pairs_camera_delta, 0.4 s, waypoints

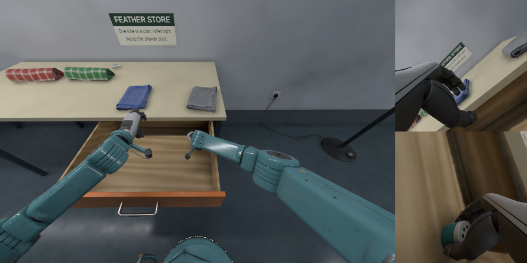R -6 75 757, 26 51 82, -53 -63 56, 44, tips 15 13 124, 21 71 125, 4 74 126. L -225 -22 542, -4 9 99, 5 99 -9, 46, tips 15 -16 124, 21 -78 125, 4 -78 125. Base. Head 0 49. Camera 1267, 0 -66 -75

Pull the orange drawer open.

R: position x=+1 y=+1 z=-1 rotation rx=+0.5 ry=+0.0 rz=+0.0 grip=-13 thumb thumb_x=+0 thumb_y=+1 thumb_z=+0 index index_x=+0 index_y=+0 index_z=+0 middle middle_x=+0 middle_y=-1 middle_z=+0 | L: position x=+0 y=+0 z=+0 thumb thumb_x=+0 thumb_y=+0 thumb_z=+0 index index_x=+0 index_y=+1 index_z=+0 middle middle_x=+0 middle_y=+0 middle_z=+0
